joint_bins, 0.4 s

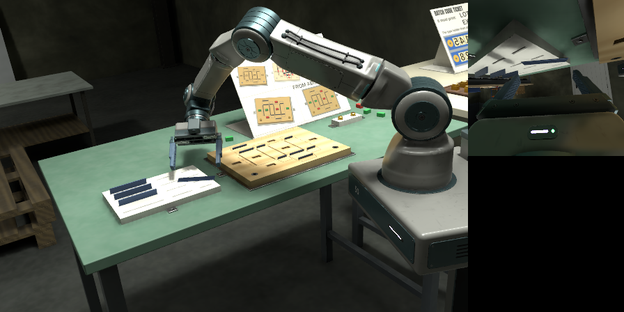R joints 25 59 -32 78 64 100 28, 538 -246 57, 17 81 -57, -98 20 0, 110. Torso joints 518. Base. Camera 554 857 517, -10 -92 -38, -98 15 -10

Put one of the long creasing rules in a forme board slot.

128 129 128 128 128 128 128 255 128 128 128 128
